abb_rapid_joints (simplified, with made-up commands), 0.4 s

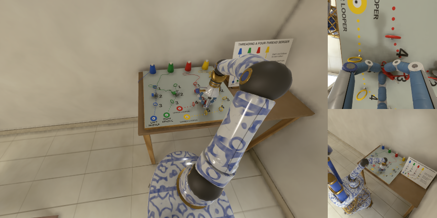R joints 42 30 23 95 -7 66 7, 470 -169 795, -11 13 -99, 91 -39 -15, 10, tips 0 -12 132, 12 7 132, -12 6 132. Torso joints 348. Base. Head -6 51. Camera 15 143 1366, 62 -7 -78, -11 -99 0
MoveAbsJ [42.1,29.6,23.4,95.1,-7.3,66.0,6.6], v10, fine, tool0;
g_MoveTo 10.1;
Set_thumb [0.0,-12.0,132.2];
Set_index [11.9,6.6,132.1];
Set_middle [-11.9,6.4,132.1];
Set_torso [347.6];
Set_base [0.0,0.0,0.0];
Set_head [-6.5,51.4];

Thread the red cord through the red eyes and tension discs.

MoveAbsJ [43.4,30.2,21.6,93.8,-1.4,67.3,14.2], v20, fine, tool0;
g_MoveTo 7.2;
Set_thumb [0.0,-11.2,131.1];
Set_index [9.9,5.5,130.6];
Set_middle [-9.8,6.0,131.0];
Set_base [-0.2,0.0,0.0];
Set_head [-6.4,51.4];
